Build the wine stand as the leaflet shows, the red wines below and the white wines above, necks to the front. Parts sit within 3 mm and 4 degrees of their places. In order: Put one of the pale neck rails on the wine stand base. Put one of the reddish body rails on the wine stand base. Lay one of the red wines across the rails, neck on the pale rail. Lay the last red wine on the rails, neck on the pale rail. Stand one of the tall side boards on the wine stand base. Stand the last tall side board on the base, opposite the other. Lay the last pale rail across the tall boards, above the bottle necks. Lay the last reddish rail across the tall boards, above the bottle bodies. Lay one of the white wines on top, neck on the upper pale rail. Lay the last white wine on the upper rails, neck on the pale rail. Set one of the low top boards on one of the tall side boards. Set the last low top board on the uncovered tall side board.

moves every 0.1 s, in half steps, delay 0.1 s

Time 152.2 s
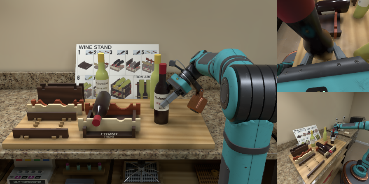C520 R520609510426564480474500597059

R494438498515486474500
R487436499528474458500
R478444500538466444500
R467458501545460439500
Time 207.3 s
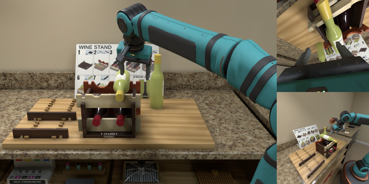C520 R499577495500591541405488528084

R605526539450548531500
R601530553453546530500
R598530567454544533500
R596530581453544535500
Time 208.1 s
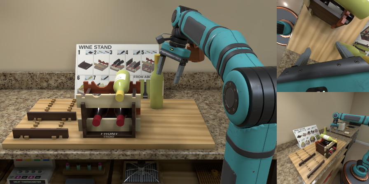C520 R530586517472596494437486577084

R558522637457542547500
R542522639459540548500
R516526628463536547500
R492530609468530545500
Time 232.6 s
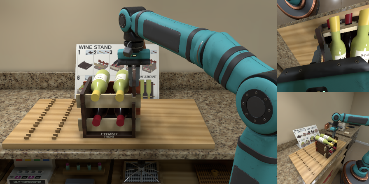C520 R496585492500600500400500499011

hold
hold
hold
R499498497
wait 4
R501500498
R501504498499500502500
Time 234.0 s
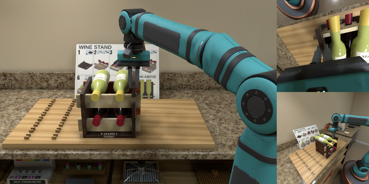C520 R496587492499600500400499499011

R501514498
R501514498
R501514498
R501512498
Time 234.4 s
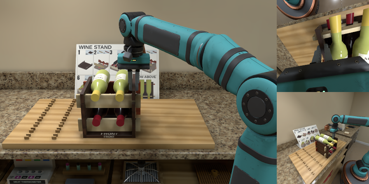C520 R496589492499600500400499499011

R501514498
R501516498498500499500
R501512498
hold
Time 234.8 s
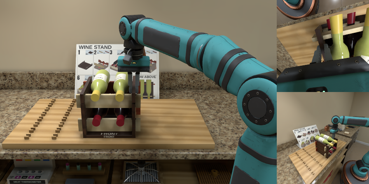C520 R496592492500600500400500500011

hold
hold
R501500498500500500510
R501498498500500500506
hold
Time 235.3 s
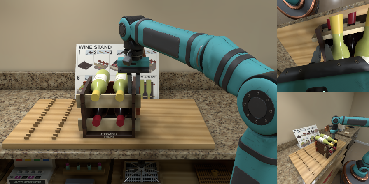C520 R496592492500600500400500500021

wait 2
R501496498
R501488498
R501478498
R502454496
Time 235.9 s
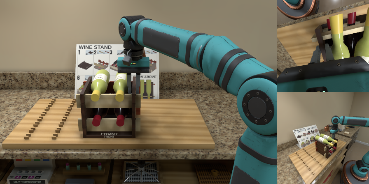C520 R496592493500600500400500500017

R502430494
R502404479
R502390464
R501394444
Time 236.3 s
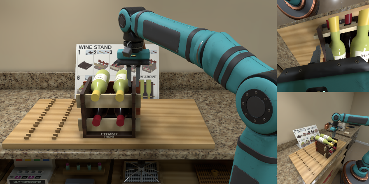C520 R496583492500600500400500500017

R503406436
R503428436
R501444444497500501540
R500462459497500501540
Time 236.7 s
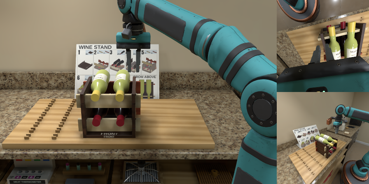C520 R496567483500600500400500500017

R501474472498500499540
R501484483500500500540
R502492490500500500533
hold
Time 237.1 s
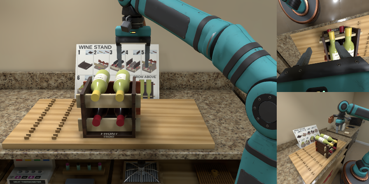C520 R496563478500600500400500500088

hold
hold
hold
hold
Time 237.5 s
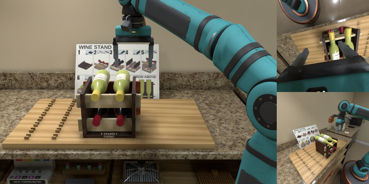C520 R496562477500600499400500500100

hold
hold
hold
hold
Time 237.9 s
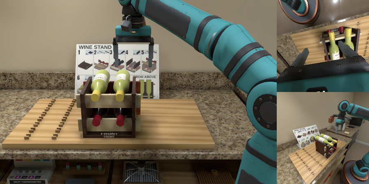C520 R496562477500600499400500500100

done
